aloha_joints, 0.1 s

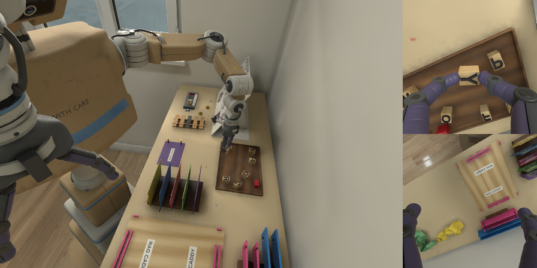R joints 149 -5 -130 67 -85 69 53, 389 -131 457, 0 0 -100, 0 100 0, 126, tips 0 -74 146, 0 74 147. L joints 84 66 -103 98 -72 -6 39, 336 453 68, 0 1 -100, -12 99 1, 22, tips 0 19 145, 0 -20 146. Torso joints 550. Base. Camera 620 -137 737, -43 59 -68, 79 61 4
[1.464, 1.153, -1.793, 1.716, -1.252, -0.101, 0.677, 0.18, 0.000, 0.019, 0.145, 0.000, -0.020, 0.146, 2.597, -0.089, -2.266, 1.168, -1.479, 1.204, 0.916, 1.00, 0.000, -0.074, 0.146, 0.000, 0.074, 0.147, 0.550, 0.000, 0.000, 0.000]

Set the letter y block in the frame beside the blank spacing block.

[1.441, 1.330, -1.789, 2.015, -1.262, -0.186, 0.668, 0.06, 0.000, 0.008, 0.141, 0.000, -0.002, 0.139, 2.597, -0.089, -2.266, 1.168, -1.479, 1.203, 0.917, 1.00, 0.000, -0.074, 0.146, 0.000, 0.074, 0.147, 0.550, 0.000, 0.000, 0.000]
